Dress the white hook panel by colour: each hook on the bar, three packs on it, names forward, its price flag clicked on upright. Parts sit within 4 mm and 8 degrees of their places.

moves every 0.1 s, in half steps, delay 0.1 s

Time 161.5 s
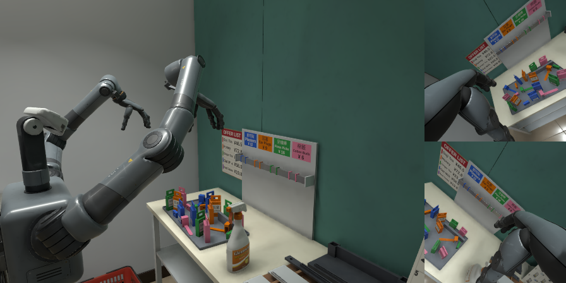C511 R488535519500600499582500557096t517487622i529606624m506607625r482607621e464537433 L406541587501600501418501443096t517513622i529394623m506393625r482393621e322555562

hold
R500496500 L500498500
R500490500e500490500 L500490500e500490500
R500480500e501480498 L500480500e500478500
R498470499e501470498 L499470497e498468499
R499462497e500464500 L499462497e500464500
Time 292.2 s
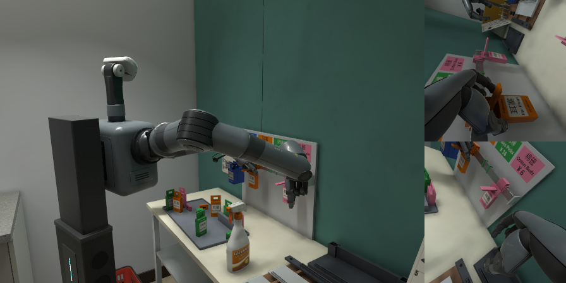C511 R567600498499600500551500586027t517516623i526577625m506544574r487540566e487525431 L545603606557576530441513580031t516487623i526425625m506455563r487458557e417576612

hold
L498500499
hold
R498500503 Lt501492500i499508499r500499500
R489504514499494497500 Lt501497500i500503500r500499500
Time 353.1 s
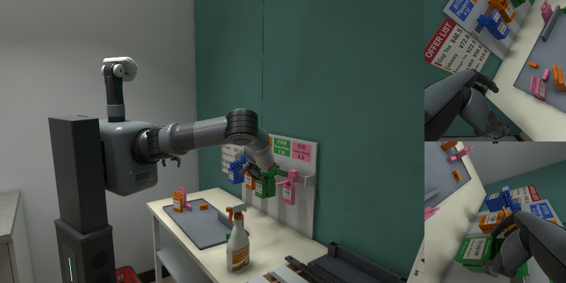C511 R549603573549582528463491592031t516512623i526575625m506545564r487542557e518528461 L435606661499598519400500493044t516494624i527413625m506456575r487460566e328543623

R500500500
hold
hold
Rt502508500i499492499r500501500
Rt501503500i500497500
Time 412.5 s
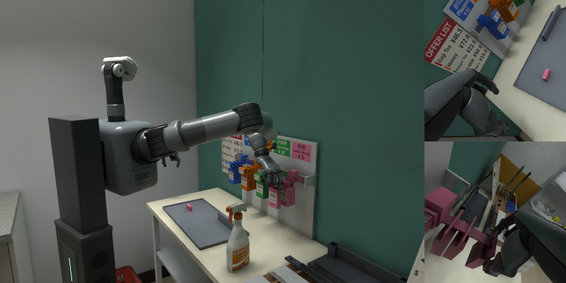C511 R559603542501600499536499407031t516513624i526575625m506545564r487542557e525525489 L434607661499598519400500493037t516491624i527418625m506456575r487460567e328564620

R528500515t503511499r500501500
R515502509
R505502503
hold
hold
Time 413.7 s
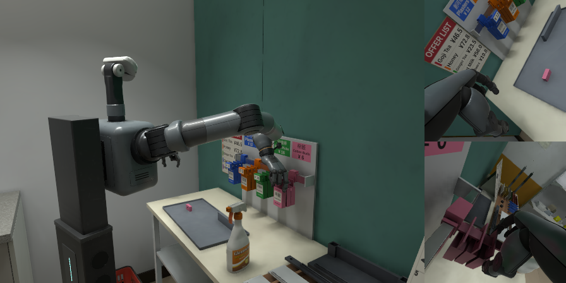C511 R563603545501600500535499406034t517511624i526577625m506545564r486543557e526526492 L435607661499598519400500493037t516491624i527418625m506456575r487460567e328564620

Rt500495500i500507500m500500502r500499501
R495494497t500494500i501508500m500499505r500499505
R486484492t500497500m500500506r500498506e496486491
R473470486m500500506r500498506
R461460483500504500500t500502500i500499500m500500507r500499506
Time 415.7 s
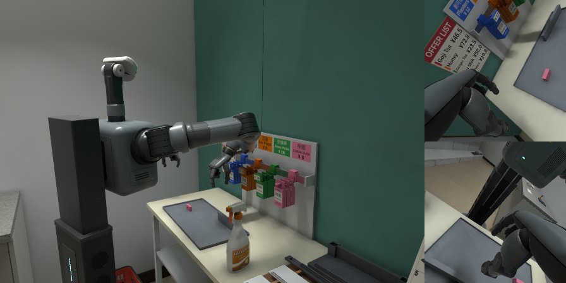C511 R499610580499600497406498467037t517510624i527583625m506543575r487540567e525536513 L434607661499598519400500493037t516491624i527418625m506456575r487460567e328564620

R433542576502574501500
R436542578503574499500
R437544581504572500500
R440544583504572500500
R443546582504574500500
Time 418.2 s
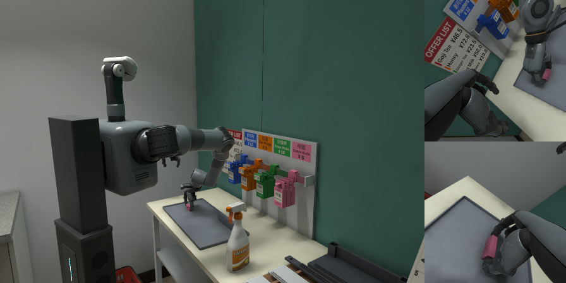C511 R463658628499600501461499592025t517517624i526574625m506543575r487540567e504553547 L435607661499598519400500493037t516491624i527418625m506456575r487460567e328564620

Rt501506499i499490498m500500499r500500499
Rt502517496i499481494m500500497r500500497
Rt503526493i498473490
Ri498475491m500500497r500500497
R500498500t505529492i498473491m500500497r500500497
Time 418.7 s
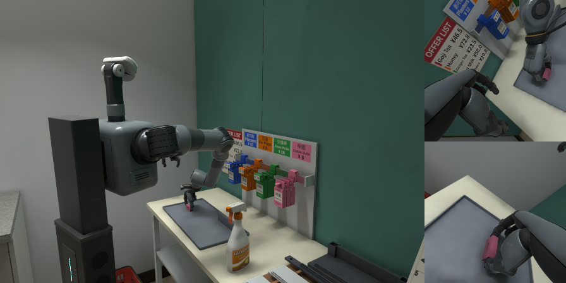C511 R463658628499600501461499592023t515518623i526571625m506543572r487540564e504553547 L434607661499598519400500493037t516491624i527418625m506456575r487460567e328564620

R500486500m500500497r500500497
R500470500m500500497r500500497
R500442500
R502422497500498500500t506527493m500500497r500501497
R511414490500490500500
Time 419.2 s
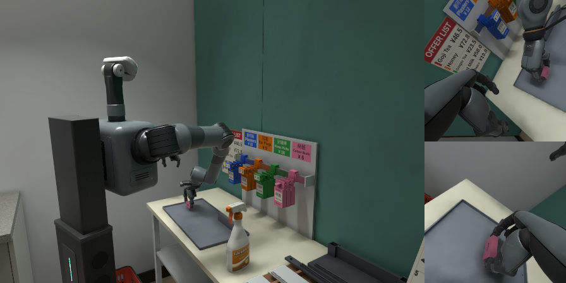C511 R463649628499600501461499592022t514519623i526572625m506543568r487540560e505542547 L435607661499598519400500493037t516491624i527418625m506456575r487460567e328564620

R517418480500482500500m500500497r500501498
R530428469498470499500
R541440460497458501500t507528493m500501498r500501499
R554454446499446502500
R566464435499436502500
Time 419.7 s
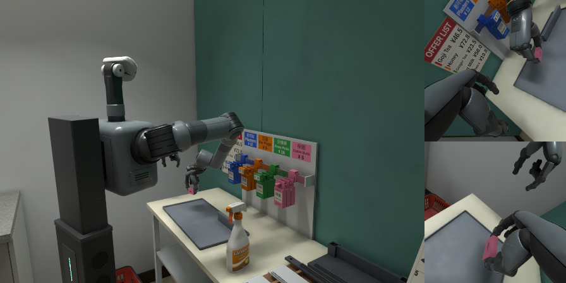C511 R470630620499600501438499579023t515519623i526572625m506544564r487542557e518540530 L434607661499598519400500493037t516491624i527418625m506456575r487460567e328564620

R570470428499430502500
R573472427499428502500
R574474425499426502500
R574474425498424499500
R571474426498426499500
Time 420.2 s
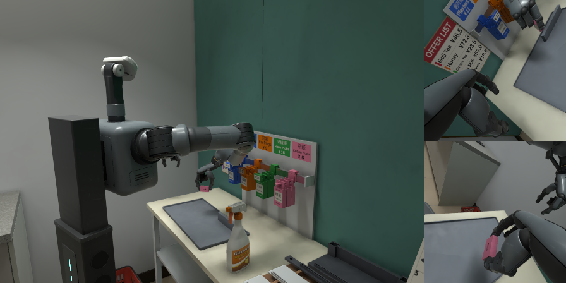C511 R489621601498600501403498524023t516518623i526572625m506545564r486542557e524544518 L435607661499598519400500493037t516491624i527418625m506456575r487460567e328564620

R574472425497426501500
R572474424497426501500
R572474424498426499500
R572472424497426498500e500472496
R572472424497424498500e500466493
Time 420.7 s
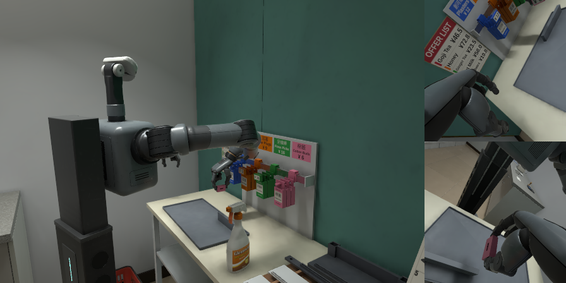C511 R509613579498600500413498451023t516518623i526572625m506545564r486542557e525538514 L435607661499598519400500493037t516491624i527418625m506456575r487460567e328564620

R574472425498424499500e502466482
R572474424497426501500e502466478
R572472424496426500500e503468469
R572472424497426498500e503468457
R572472424498426499500e501464449
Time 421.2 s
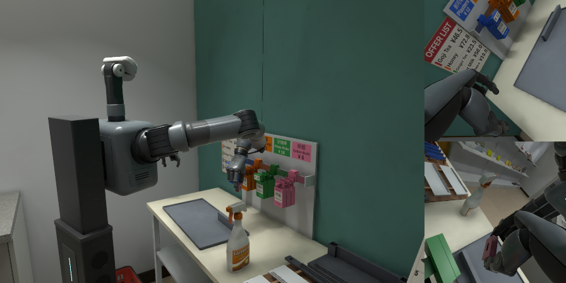C511 R527606561499600498457498410023t516518623i526572625m506545564r486542557e525529506 L435607661499598519400500493037t516491624i527418625m506456575r487460567e328564620

R572472424498426499500
R572472424498426499500
R570474428498428499500
R569480444497440498500
R566484468497458498500
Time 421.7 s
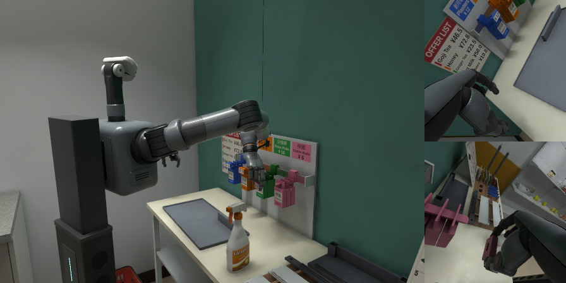C511 R545599542500600499522499402023t516518623i526572625m506545564r486542557e524521487 L435607661499598519400500493037t516491624i527418625m506456575r487460567e328564620

R554492496498476499500
R539498512
R520500513
R507500504
hold
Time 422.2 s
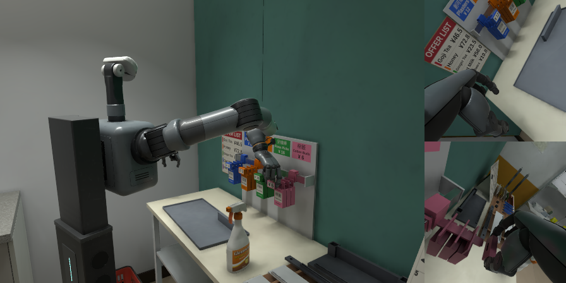C511 R556597541500600498536498407023t516518623i526572625m506545564r486542557e524521487 L435607661499598519400500493037t516491624i527418625m506456575r487460567e328564620

hold
R501500498
R504502500501502498500
R506504501
R508504502501504498500
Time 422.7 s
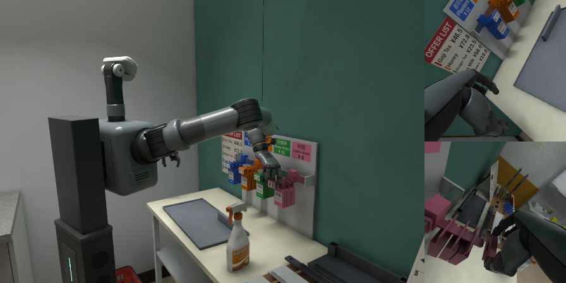C511 R557597541501600498535498406023t516518623i526572625m506545564r486542557e524521487 L435607661499598519400500493037t516491624i527418625m506456575r487460567e328564620

R509502501
R510500504
R509500505
R509500505
R507500504
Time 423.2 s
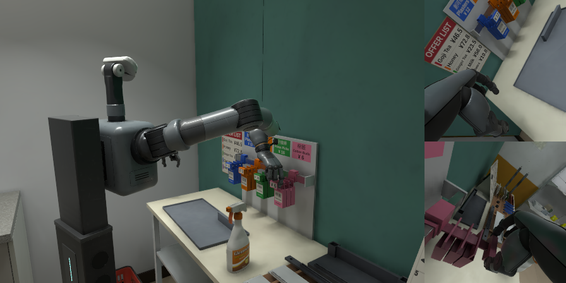C511 R559598542502600498534498406023t516518623i526572625m506545564r486542557e524522489 L435607661499598519400500493037t516491624i527418625m506456575r487460567e328564620

R506500501
hold
hold
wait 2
R502498501
R505498503
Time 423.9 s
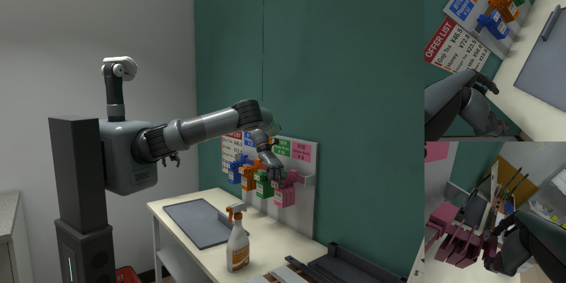C511 R560598543502600498534498406023t516518623i526572625m506545564r486542557e524522489 L435607661499598519400500493037t516491624i527418625m506456575r487460567e328564620

R507500504
R510500506
R514500508t508528493i498472490 L502500501
R515500509
R517500510
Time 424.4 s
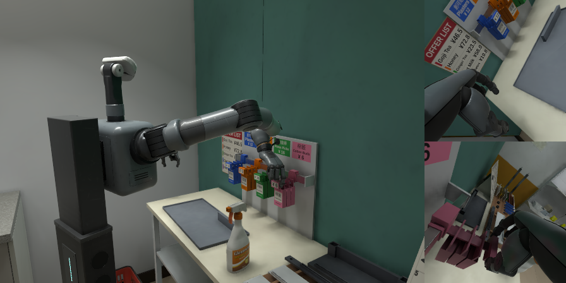C511 R561598543501600498534498406023t515519623i526572625m506545564r486542557e525522491 L434606660499598519400501493037t516491624i527418625m506456575r487460567e328564620

R519500511
hold
R517500510t505527493
hold
hold
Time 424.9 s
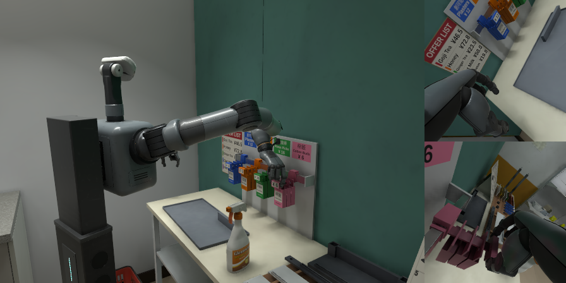C511 R561598543501600498534498406022t511519623i526572625m506545564r486542557e525523491 L434606660499598519400501493037t516491624i527418625m506456575r487460567e328564620

hold
R512502507
R510502506
R507502504499498497500
R503502502
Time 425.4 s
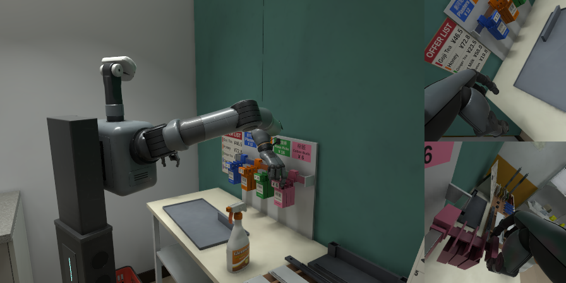C511 R561598543501600498533497406022t511519623i526572625m506545564r486542557e525522491 L434606661499598519400501493037t516491624i527418625m506456575r487460567e328564620

R498502499499498497500
R495500497498500496500
R496500495
R495500497
R496500495
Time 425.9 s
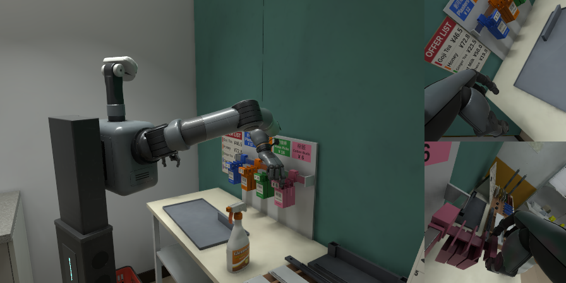C511 R561598543503600496533495406023t513519623i526571625m506545564r486542557e525522490 L435607661499598519400500493037t516491624i527418625m506456575r487460567e328564620

Rt504527493 L501498498
hold
hold
R498498499500500500500 L498500499
Rt503527493
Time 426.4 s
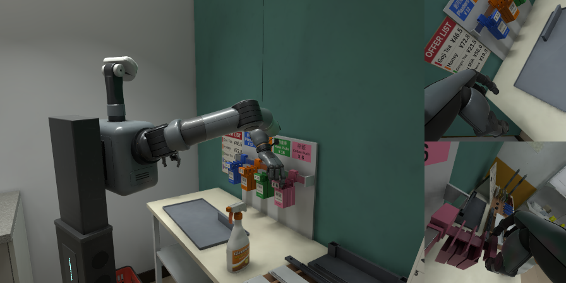C511 R561598543504600496533495406023t513519623i526571625m506545564r486542557e525522490 L435607661499598519400500493037t516491624i527418625m506456575r487460567e328564620

hold
hold
hold
R494502499t502518496i499482495
Rt501504499i500496499 L496498500
R495504497t500499500i500501500
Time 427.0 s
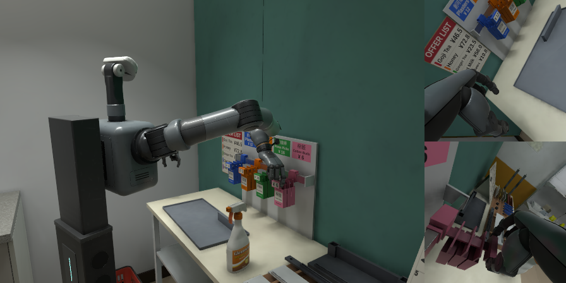C511 R561598543504600497533496406023t513518623i526572625m506545564r486542557e525522490 L435607661499598519400500493037t516491624i527418625m506456575r487460567e328564620

R495502497499498502500i500501500
Rt499499500i500502500
Rt499499500i500502500 L501500498
Rt500495500i500507500m500499503r500499502
Rt502492500i501508500m500500506r500499505
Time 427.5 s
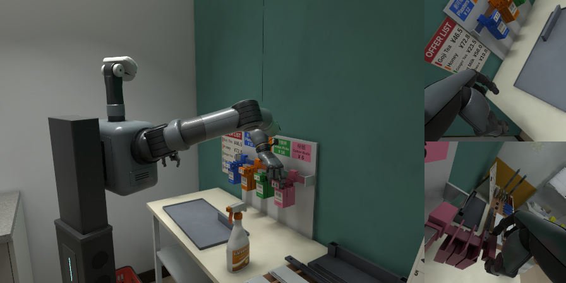C511 R560598542503600496534495406028t513515623i526575625m506544564r486542557e525522490 L435607661499598519400500493037t516491624i527418625m506456575r487460567e328564620

R498500499t503495500m500499507r500498506
R486494492m500500506r500499506
R469484481500496500500t502500500m500500505r500499505
R448468470498482499500t501494500i501506500r500500503
R429454459496466500500t501489500i501512500
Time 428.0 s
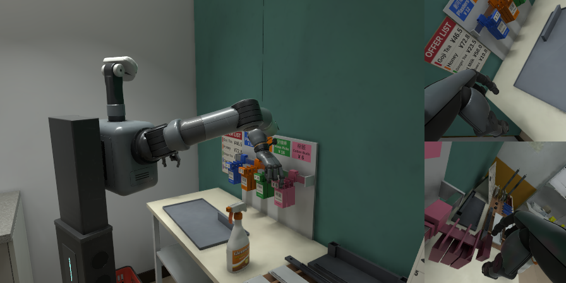C511 R556596540503600496536495407038t516509623i527583625m506544573r487540566e523520484 L435607661499598519400500493037t516491624i527418625m506456575r487460567e328564620

R419442453495448501500t500488500i501513500m500500501
R417438452492436502500
R431448460493444500500
R449464471494458499500
R473482486496478500500
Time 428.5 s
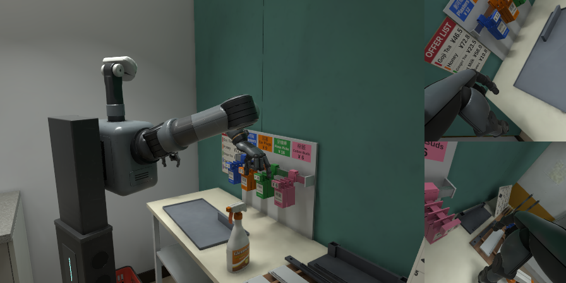C511 R536582528506600494575491434057t516496623i528597625m506544575r487540566e515517461 L434607661499598519400500493037t516491624i527418625m506456575r487460567e328564620

hold
R501500503499500502500
hold
hold
hold
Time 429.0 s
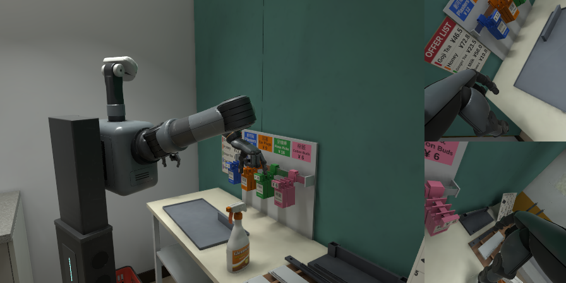C511 R534580527507600493579490439058t516496623i528597625m506544575r487540566e514518460 L435607661499598519400500493037t516491624i527418625m506456575r487460567e328564620

hold
hold
hold
hold
hold
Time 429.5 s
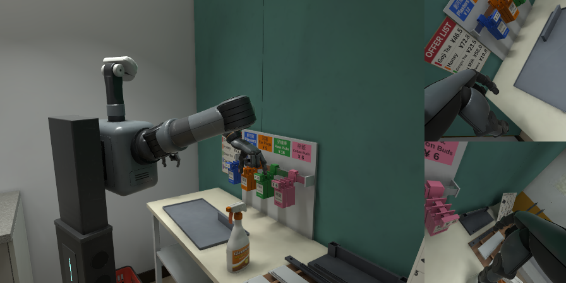C511 R534580527506600493579490439058t516496623i528597625m506544575r487540566e514518460 L435607661499598519400500493037t516491624i527418625m506456575r487460567e328564620

hold
hold
hold
hold
hold
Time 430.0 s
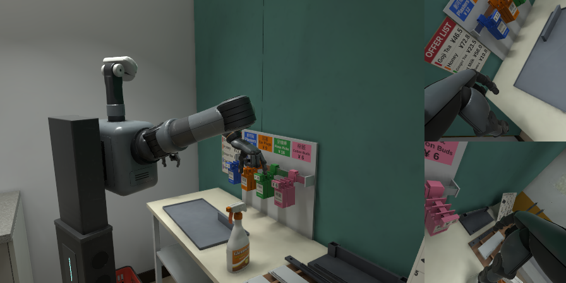C511 R534580527506600493579490439058t516496623i528597625m506544575r487540566e514518460 L435607661499598519400500493037t516491624i527418625m506456575r487460567e328564620

hold
hold
hold
hold
hold
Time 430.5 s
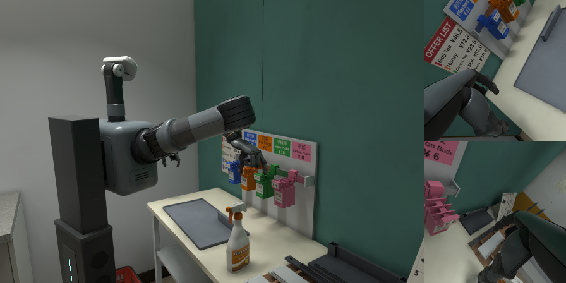C511 R534580527506600493579490439058t516496623i528597625m506544575r487540566e514518460 L435607661499598519400500493037t516491624i527418625m506456575r487460567e328564620

done
